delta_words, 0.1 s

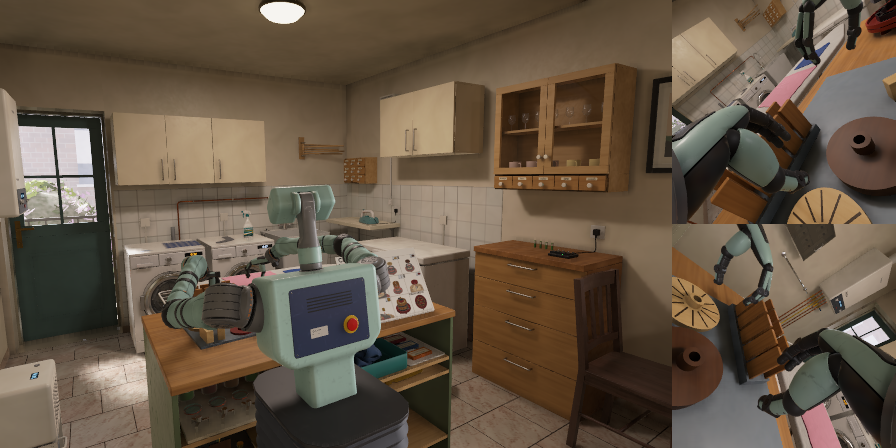R -360 442 1705, -25 95 20, -94 -29 17, 44, tips 12 11 105, 18 67 106, 4 68 105. L -497 473 1605, 15 95 26, 4 26 -96, 42, tips 12 -12 104, 18 -66 105, 3 -67 105. Base. Camera 1474, 0 12 99, 100 1 0

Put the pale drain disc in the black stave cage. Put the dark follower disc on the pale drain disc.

R left 10 down 11 near 12 tipnear 7 cw 5 open 1t500500500i500500500m500500500 L left 13 down 12 near 11 tipnear 3 ccw 6 tipright 5 open 1t500500500i500500500m500500500
